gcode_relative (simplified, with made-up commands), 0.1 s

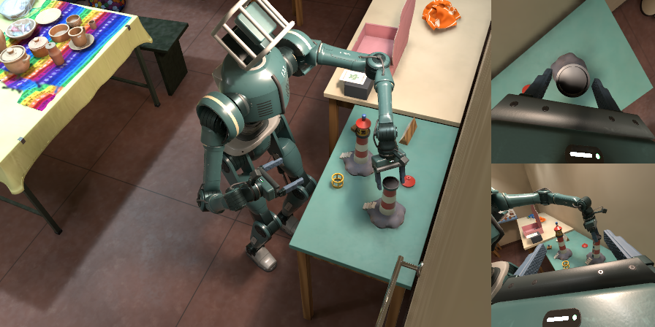R 370 -221 402, 27 96 -8, 96 -27 11, 110. L 591 70 204, 30 -19 -93, -55 -83 -1, 76. Base. Camera 1083 -965 1713, -50 40 -77, 73 67 -13

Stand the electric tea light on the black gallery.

T2 G91 G1 X-0.7 Y2.9 Z8.4 A0.0 B0.0 C0.5 S76.5
